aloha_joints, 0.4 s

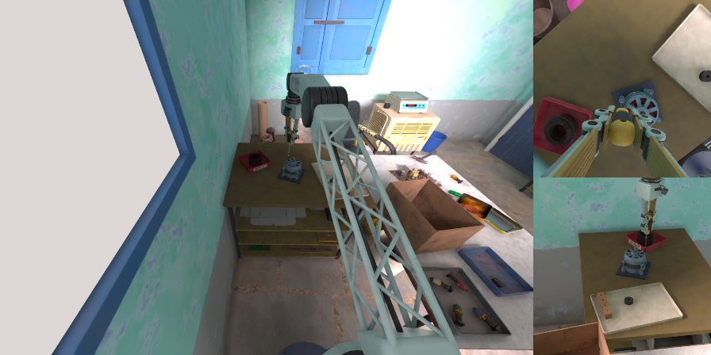R joints -4 69 32 0 79 -128, 1121 75 237, 0 0 -100, -74 -67 0, 29. Torso joints 199. Base. Camera 65 211 837, 75 1 -66, 1 -100 0
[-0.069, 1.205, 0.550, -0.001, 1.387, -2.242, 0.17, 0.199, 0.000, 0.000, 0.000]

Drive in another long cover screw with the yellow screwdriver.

[-0.068, 1.210, 0.555, 0.000, 1.375, -2.513, 0.00, 0.199, 0.000, 0.000, 0.000]
